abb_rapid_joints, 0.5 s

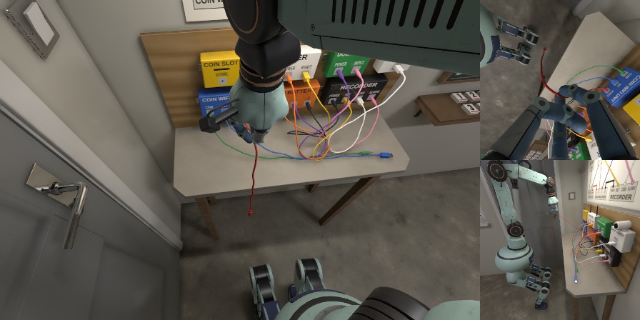R joints -28 -14 112 -8 68 30, 310 139 1060, 8 0 -100, 100 -1 8, 12, tips 0 28 100, 6 4 146, -6 3 145. Torso joints 159. Base. Head -8 57. Camera 51 201 1396, 54 -7 -84, -13 -99 0
MoveAbsJ [-28.0,-13.7,111.7,-8.0,68.0,30.4], vmax, fine, tool0;
g_MoveTo 11.7;
Set_thumb [0.0,27.6,99.9];
Set_index [6.3,3.5,145.8];
Set_middle [-5.9,3.4,145.5];
Set_torso [159.4];
Set_base [0.0,0.0,0.0];
Set_head [-7.5,57.3];

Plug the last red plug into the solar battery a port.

MoveAbsJ [-27.2,-9.1,99.9,-7.5,75.1,28.6], vmax, fine, tool0;
g_MoveTo 0.0;
Set_thumb [0.0,27.3,99.8];
Set_index [4.6,2.2,144.7];
Set_middle [-4.4,2.6,144.5];
Set_base [-0.1,0.0,0.0];
Set_head [-7.5,57.2];
